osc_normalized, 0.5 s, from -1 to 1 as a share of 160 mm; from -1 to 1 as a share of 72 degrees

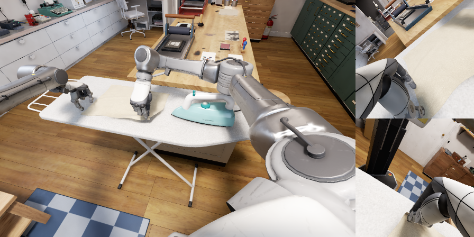R 601 -182 934, 0 0 -100, -66 76 0, 0, tips 17 44 135, 18 58 136, 7 48 68, -11 46 60. L 838 28 916, -2 2 -100, -65 76 3, 26, tips 14 -21 134, 16 -81 136, 7 -47 80, -10 -43 71. Camera 126 -44 1411, 58 -37 -72, -53 -85 0

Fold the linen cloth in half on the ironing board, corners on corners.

[0.002, -0.001, -0.002, 0.000, 0.000, 0.000, 1.00, 0.000, 0.000, 0.000, 0.000, 0.000, 0.000, 0.000, 0.000, 0.000, 0.000, 0.000, 0.000, -0.008, 0.008, -0.048, 0.000, 0.000, 0.000, 0.53, 0.000, 0.000, 0.000, 0.001, 0.013, -0.004, 0.000, 0.000, 0.000, 0.000, 0.000, 0.000]
